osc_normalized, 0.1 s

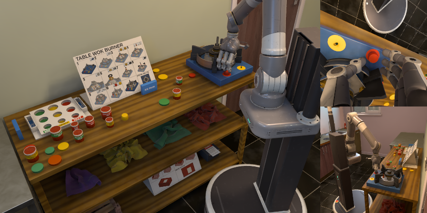R 123 -424 106, 7 10 -99, 65 75 13, 44, tips 0 -34 176, 30 32 178, 0 33 178, -30 31 178. Base. Camera 619 1108 1010, -5 -80 -60, -100 9 -4

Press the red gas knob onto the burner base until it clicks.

[0.000, 0.000, 0.000, 0.000, 0.000, 0.000, 0.42, 0.000, 0.000, 0.000, 0.000, 0.000, 0.000, 0.000, 0.000, 0.000, 0.000, 0.006, 0.000, 0.000, 0.000, 0.000]
